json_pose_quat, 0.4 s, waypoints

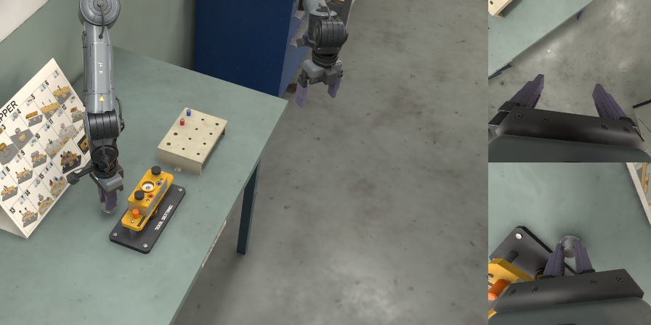R 408 -555 43, 0 0 -100, -98 -19 0, 23. L 490 29 293, 0 0 -100, 0 100 0, 94. Base. Camera 1588 -898 1461, -58 38 -72, 47 88 8
{"right": {"position": [0.408, -0.555, 0.043], "rotation": [0.000, 0.772, -0.635, -0.001], "gripper": 0.023}, "left": {"position": [0.490, 0.029, 0.293], "rotation": [0.000, 0.000, 1.000, 0.000], "gripper": 0.094}, "base": [0.000, 0.000, 0.000]}

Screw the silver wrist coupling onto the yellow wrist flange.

{"right": {"position": [0.428, -0.525, 0.159], "rotation": [-0.001, 0.848, -0.529, -0.001], "gripper": 0.000}}
